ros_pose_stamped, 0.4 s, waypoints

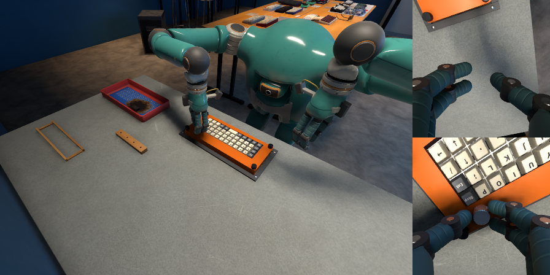R 499 -103 48, 0 -1 -100, 46 89 -1, 19, tips 0 -20 145, 12 16 146, -12 16 146. L 439 226 149, 0 0 -100, -94 34 0, 20, tips 0 19 145, 12 -19 147, -12 -18 146. Base. Camera 889 248 501, -56 -45 -69, -63 77 1
right_pose: {position: {x: 0.4985, y: -0.1035, z: 0.0480}, orientation: {x: 0.238, y: 0.971, z: -0.003, w: 0.002}}
right_gripper: {position: 0.0185}
right_thumb: {thumb_x: 0.0000, thumb_y: -0.0196, thumb_z: 0.1453}
right_index: {index_x: 0.0115, index_y: 0.0156, index_z: 0.1458}
right_middle: {middle_x: -0.0115, middle_y: 0.0165, middle_z: 0.1461}
left_pose: {position: {x: 0.4388, y: 0.2262, z: 0.1487}, orientation: {x: 0.576, y: -0.817, z: -0.002, w: 0.001}}
left_gripper: {position: 0.0203}
left_thumb: {thumb_x: 0.0000, thumb_y: 0.0190, thumb_z: 0.1451}
left_index: {index_x: 0.0115, index_y: -0.0186, index_z: 0.1468}
left_middle: {middle_x: -0.0115, middle_y: -0.0182, middle_z: 0.1464}
base: {forward: 0.0000, left: 0.0000, turn_left: 0.000}

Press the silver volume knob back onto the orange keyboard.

right_pose: {position: {x: 0.5002, y: -0.1018, z: 0.0641}, orientation: {x: 0.238, y: 0.971, z: -0.003, w: 0.002}}
right_gripper: {position: 0.0202}
right_thumb: {thumb_x: 0.0000, thumb_y: -0.0195, thumb_z: 0.1453}
right_index: {index_x: 0.0115, index_y: 0.0175, index_z: 0.1458}
right_middle: {middle_x: -0.0115, middle_y: 0.0177, middle_z: 0.1460}
left_pose: {position: {x: 0.4388, y: 0.2262, z: 0.1487}, orientation: {x: 0.577, y: -0.817, z: -0.002, w: 0.001}}
left_gripper: {position: 0.0199}
left_thumb: {thumb_x: 0.0000, thumb_y: 0.0192, thumb_z: 0.1450}
left_index: {index_x: 0.0115, index_y: -0.0192, index_z: 0.1468}
left_middle: {middle_x: -0.0115, middle_y: -0.0185, middle_z: 0.1468}
